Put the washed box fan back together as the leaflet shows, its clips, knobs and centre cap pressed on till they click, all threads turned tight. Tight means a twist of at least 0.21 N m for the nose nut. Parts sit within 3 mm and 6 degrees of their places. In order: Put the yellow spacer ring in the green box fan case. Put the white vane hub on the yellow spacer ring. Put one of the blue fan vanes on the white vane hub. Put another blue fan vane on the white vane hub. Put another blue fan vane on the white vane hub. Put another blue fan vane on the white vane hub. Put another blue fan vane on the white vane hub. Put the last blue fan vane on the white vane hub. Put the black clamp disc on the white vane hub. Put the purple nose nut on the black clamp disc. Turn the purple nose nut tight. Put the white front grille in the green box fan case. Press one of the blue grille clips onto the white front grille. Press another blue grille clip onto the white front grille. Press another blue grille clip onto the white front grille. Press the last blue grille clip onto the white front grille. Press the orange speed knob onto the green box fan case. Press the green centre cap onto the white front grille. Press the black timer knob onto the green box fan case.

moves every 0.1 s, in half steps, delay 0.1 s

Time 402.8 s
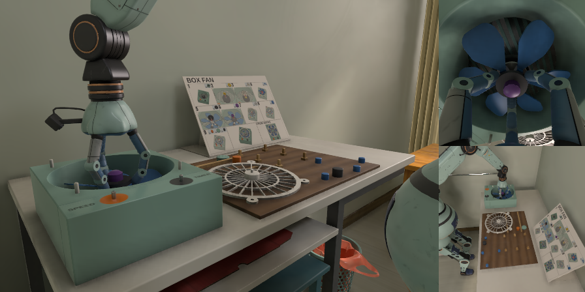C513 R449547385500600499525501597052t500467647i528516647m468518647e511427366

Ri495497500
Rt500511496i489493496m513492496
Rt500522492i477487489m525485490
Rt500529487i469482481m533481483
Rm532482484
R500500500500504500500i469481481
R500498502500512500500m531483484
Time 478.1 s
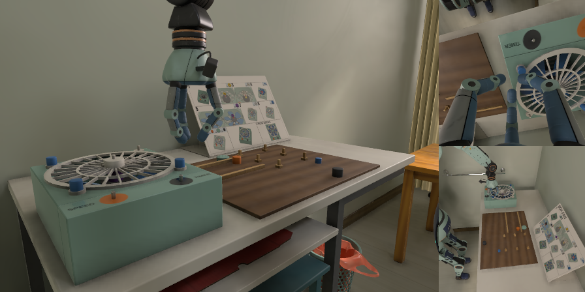C513 R489527390497600497400497507021t500480646i515509646m484509646e551404365

R592516581m498501501
R592518581500504498500
R592518581500504498500i501500500
R589520582502504498500
R590520580502506498500
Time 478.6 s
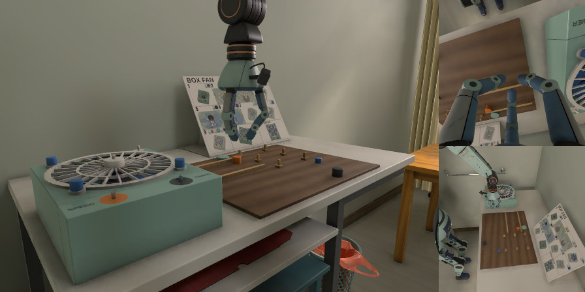C513 R515531413497600497401497511024t500480647i517510647m483510647e560404377

R590520580503506496500
R591520583503504496500
R589520582502504498500
R589520582502504498500
R591522583500504498500
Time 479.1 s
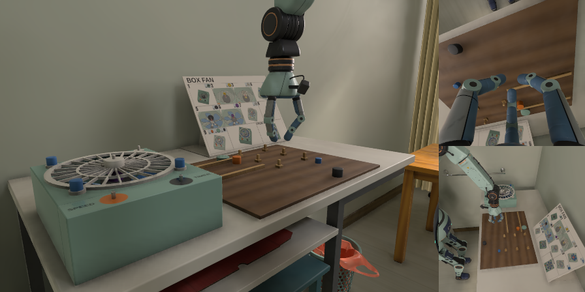C513 R540537436498600499401498516024t500480647i517510646m483510647e569408389

R589520582500504498500
R591520583503506496500
R588520580
R577522572502504498500
R564528562502504498500
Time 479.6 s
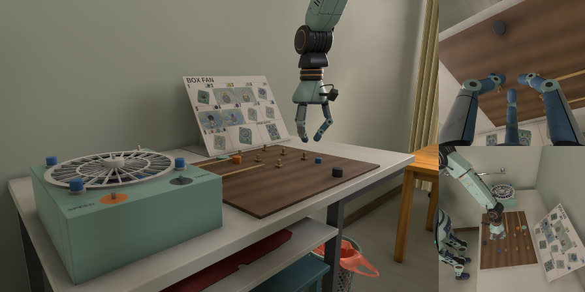C513 R564542458499600499402500520024t500480647i517510646m483510647e580416403

R539536535
R514540513
R500526502
R498510500
hold
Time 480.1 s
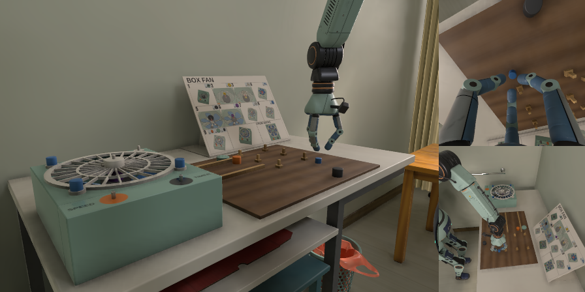C513 R571550465500600500402500521024t500480647i517510646m483510647e582422408

hold
R498514500
R498528500
R498530500
R498524500
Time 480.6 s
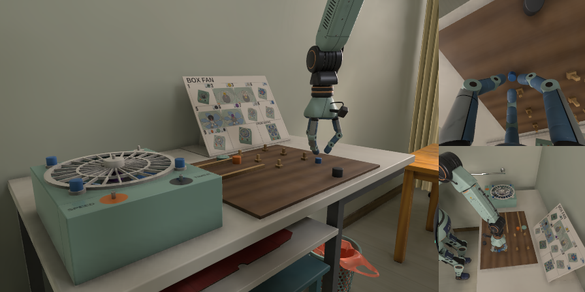C513 R571554465500600500402500521024t500480647i517510646m483510647e581425410

R500520500
R500518500
R500510500
hold
R500500500
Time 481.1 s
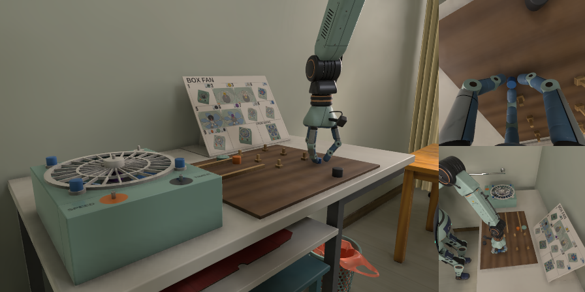C513 R571559465500600500402500521024t500480647i517510646m483510647e581427412

Rt500506500i496498500m504497500
hold
Rt500506500i496498500m505497500
Rt500506500i496497500m505497500
Rt500501500i496497500m500500499
Rt500504498i496498498m505497497
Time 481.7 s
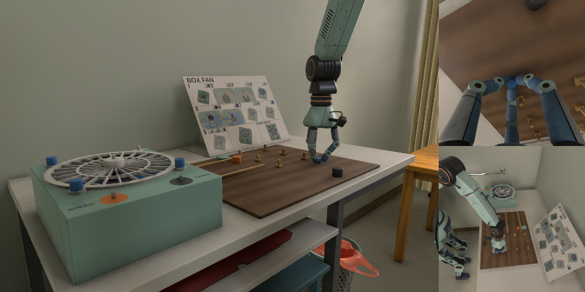C513 R571559465500600500402500521015t500486648i514508647m486508648e581427412

Rt500506496i494497496m507496496
Rt500505497i496498497m506497497
R500496500t500504498
R500486500
R500478500m505496498
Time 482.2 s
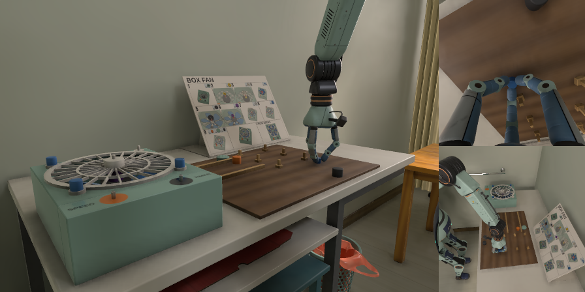C513 R571558465500600500402500521014t500486647i513508647m486508647e581426411

R500474500
R500472500
R500472500
R500478500
hold
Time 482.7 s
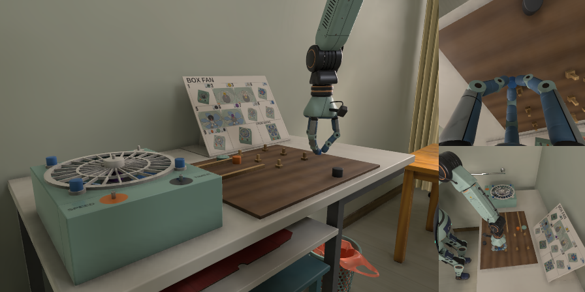C513 R571551465500600500402500521014t500486647i513508646m486508647e581422408

R500498500
hold
hold
R500480500
R494460497
R470460487500502500500
